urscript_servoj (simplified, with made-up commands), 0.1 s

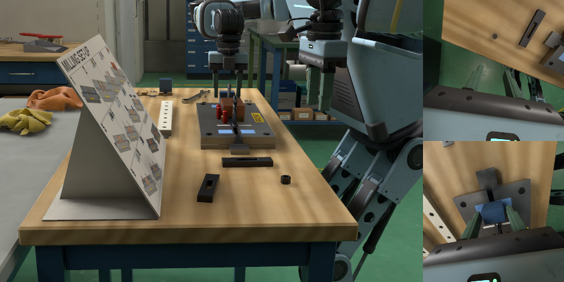R joints 105 37 -91 132 -99 91 16, 338 -120 71, 0 0 -100, -98 19 0, 55. L joints 128 95 -94 137 97 -98 42, 301 404 162, 0 0 -100, 0 -100 0, 44. Torso joints 431. Base. Camera 734 1282 375, -23 -93 -30, -97 24 2
right: servoj([1.8376, 0.6420, -1.5799, 2.3050, -1.7241, 1.5824, 0.2791])
right: rq_move(128)
left: servoj([2.2416, 1.6613, -1.6351, 2.3909, 1.6915, -1.7174, 0.7386])
left: rq_move(152)
set_torso([0.431])
set_base([0.000, 0.000, 0.0000])

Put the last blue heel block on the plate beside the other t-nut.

right: servoj([1.8702, 0.6414, -1.5453, 2.3126, -1.6676, 1.6061, 0.2842])
